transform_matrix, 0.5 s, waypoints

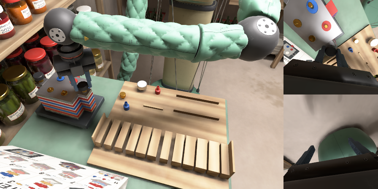R 267 -297 198, -36 34 -87, -87 -46 18, 110. L 777 -193 997, 0 0 -100, -69 72 0, 34. Base. Camera 1115 158 1441, -62 -25 -74, -37 93 -1
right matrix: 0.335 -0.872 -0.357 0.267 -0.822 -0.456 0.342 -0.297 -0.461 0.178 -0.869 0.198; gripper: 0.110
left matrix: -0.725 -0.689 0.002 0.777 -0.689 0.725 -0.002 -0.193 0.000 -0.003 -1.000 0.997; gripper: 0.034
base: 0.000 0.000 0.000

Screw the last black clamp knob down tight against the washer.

right matrix: 0.336 -0.872 -0.357 0.267 -0.822 -0.456 0.341 -0.297 -0.460 0.179 -0.870 0.198
left matrix: 0.051 -0.999 0.002 0.776 -0.999 -0.051 0.001 -0.193 -0.001 -0.002 -1.000 0.999; gripper: 0.000
